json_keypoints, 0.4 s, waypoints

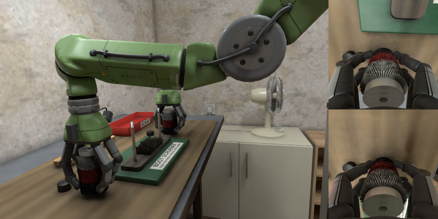R 423 -174 42, 0 0 -100, -100 -1 0, 40, tips 19 -28 146, 18 28 146, -18 27 146, -18 -28 145. L 455 246 41, 0 0 -100, -100 -1 0, 40, tips 19 28 145, 18 -28 145, -18 -28 146, -18 28 146. Base. Camera 151 604 267, 34 -92 -18, -94 -34 -6
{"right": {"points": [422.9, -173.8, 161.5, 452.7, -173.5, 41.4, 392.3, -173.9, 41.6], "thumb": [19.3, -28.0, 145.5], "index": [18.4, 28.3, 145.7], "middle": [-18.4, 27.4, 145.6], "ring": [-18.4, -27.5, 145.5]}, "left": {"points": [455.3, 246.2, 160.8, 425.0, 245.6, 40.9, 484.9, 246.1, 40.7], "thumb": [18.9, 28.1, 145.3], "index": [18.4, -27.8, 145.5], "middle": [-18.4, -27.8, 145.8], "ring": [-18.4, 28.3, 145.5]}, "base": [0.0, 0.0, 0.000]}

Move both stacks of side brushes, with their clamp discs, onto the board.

{"right": {"points": [422.7, -174.2, 150.2, 445.3, -174.0, 30.2, 399.5, -174.6, 30.3], "thumb": [17.6, -7.0, 138.5], "index": [20.4, -1.6, 134.7], "middle": [-16.4, -2.6, 134.5], "ring": [-16.4, 0.4, 135.5]}, "left": {"points": [454.9, 245.8, 149.1, 431.8, 245.5, 29.2, 477.3, 245.9, 29.1], "thumb": [18.2, 7.7, 138.4], "index": [19.4, 0.3, 135.5], "middle": [-17.4, 1.2, 134.8], "ring": [-17.4, -1.6, 134.5]}, "base": [0.6, 0.2, 0.000]}
